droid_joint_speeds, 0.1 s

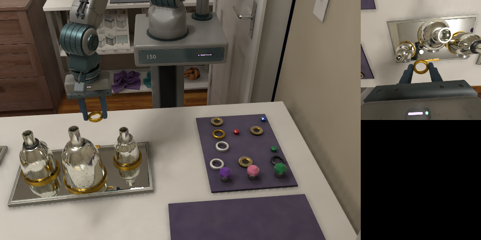R joints 23 38 -2 96 3 46 -31, 551 -223 183, 0 1 -100, 8 -100 -1, 41. Torso joints 600. Base. Camera 1304 -46 769, -77 6 -63, 7 100 0

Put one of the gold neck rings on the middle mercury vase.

[0.29, 0.36, 0.01, -0.81, 0.00, 0.46, -0.27, 0.72, 0.000, 0.000, 0.000, 0.00]
